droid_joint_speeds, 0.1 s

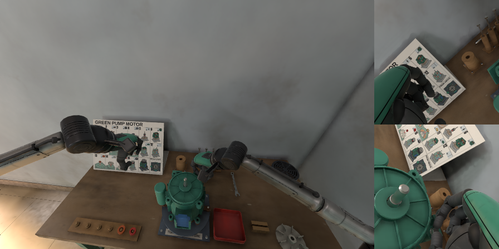R joints 44 35 -60 110 43 -66 18, 438 -7 212, 0 -1 -100, 71 71 0, 0, tips 17 38 106, 21 58 109, 6 44 70, -10 41 63, -22 41 57. L joints 24 75 -25 137 53 -71 46, 400 231 318, 1 -1 -100, -99 15 -1, 21, tips 17 -22 106, 17 -72 107, 7 -43 74, -10 -40 66, -21 -39 60. Torso joints 375. Base. Camera 98 9 692, 82 9 -57, 11 -99 0

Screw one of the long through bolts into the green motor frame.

[0.00, 0.00, 0.00, 0.00, 0.00, 0.00, 0.00, 1.00, -0.013, -0.113, 0.052, -0.021, 0.113, 0.054, 0.000, 0.000, 0.000, 0.000, 0.000, 0.000, 0.000, 0.000, 0.000, 0.00, 0.00, 0.00, 0.00, 0.00, 0.00, 0.00, 0.78, 0.000, 0.000, 0.000, 0.000, 0.000, 0.000, 0.000, 0.000, 0.000, 0.000, 0.000, 0.000, 0.000, 0.000, 0.000, 0.000, 0.000, 0.000, 0.00]
